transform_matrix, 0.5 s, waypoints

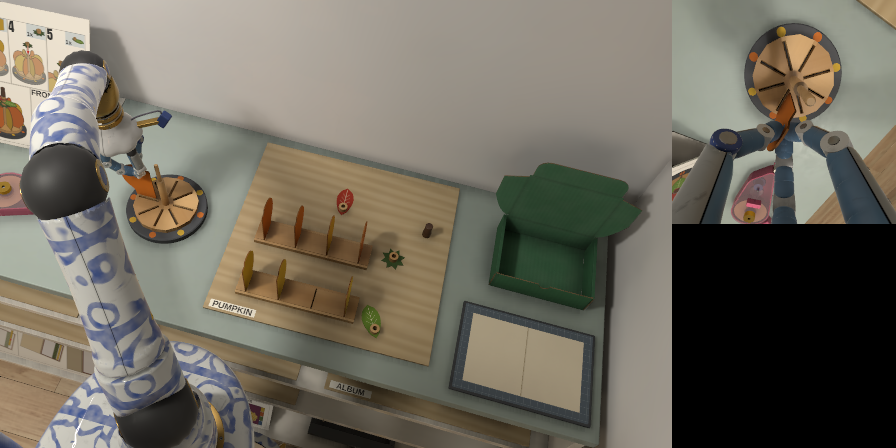R 498 249 130, 4 -11 -99, -100 1 -4, 0, tips 0 -10 146, 5 3 145, -5 3 145. Base. Camera -142 -244 1145, 53 8 -85, 25 -97 7
matrix: -0.018 -0.999 0.037 0.498 -0.994 0.014 -0.108 0.249 0.107 -0.039 -0.993 0.130; gripper: 0.000; thumb: 0.000 -0.010 0.146; index: 0.005 0.003 0.145; middle: -0.005 0.003 0.145
base: 0.000 0.000 0.000

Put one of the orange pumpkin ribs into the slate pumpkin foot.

matrix: -0.019 -0.999 0.040 0.500 -0.995 0.015 -0.099 0.249 0.099 -0.042 -0.994 0.119; gripper: 0.010; thumb: 0.000 0.006 0.137; index: -0.014 -0.008 0.131; middle: 0.014 -0.008 0.131
